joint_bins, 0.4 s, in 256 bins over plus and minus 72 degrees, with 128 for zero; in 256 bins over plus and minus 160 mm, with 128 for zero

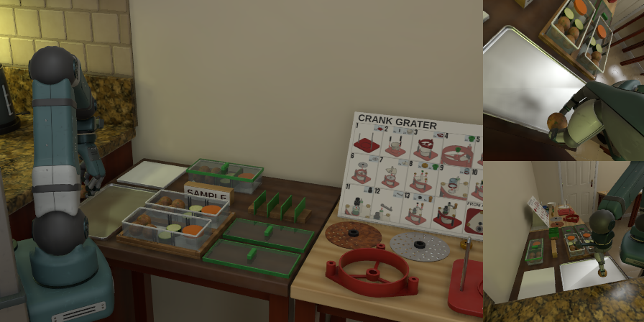R joints -68 15 110 69 132, 199 386 76, -34 34 -88, 30 -84 -44, 18, tips 15 23 124, 15 68 125, 6 44 65. Torso joints 487. Base. Camera -136 -1217 797, 43 82 -38, 89 -46 -1

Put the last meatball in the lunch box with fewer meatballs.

147 111 142 129 123 6 128 128 128 128 128 128 128 128 128 128 128 128 128
